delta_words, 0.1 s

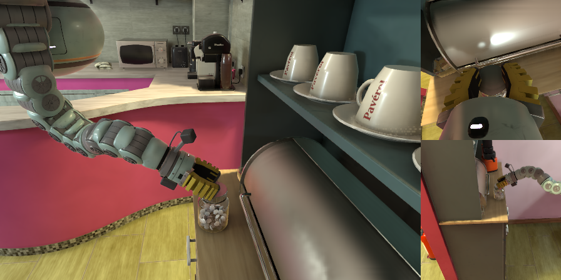R 11 339 480, 88 47 -5, -6 0 -100, 38. Camera 458, 1 43 90, 100 -2 0

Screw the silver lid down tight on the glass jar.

R left 10 down 31 away 7 tipaway 1 cw 2 tipleft 4 close 3
